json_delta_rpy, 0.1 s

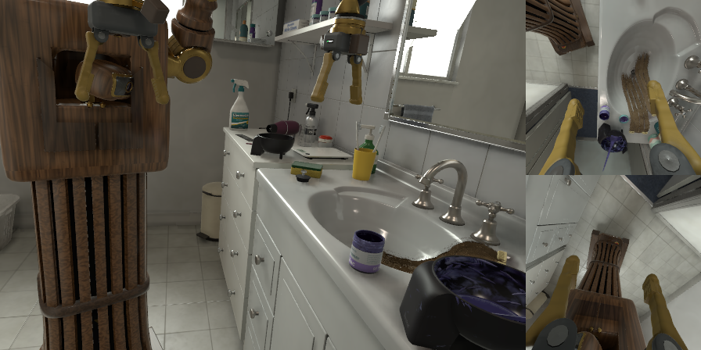R 365 5 243, 0 0 -100, 0 -100 0, 100. L 411 419 262, 0 -1 -100, 0 100 -1, 100. Camera 922 -125 285, -78 56 -27, 56 82 9

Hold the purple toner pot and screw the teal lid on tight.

{"right": {"position": {"x": -0.1, "y": -0.1, "z": -9.0}}, "left": {"position": {"x": -0.1, "y": 0.0, "z": -9.3}}}
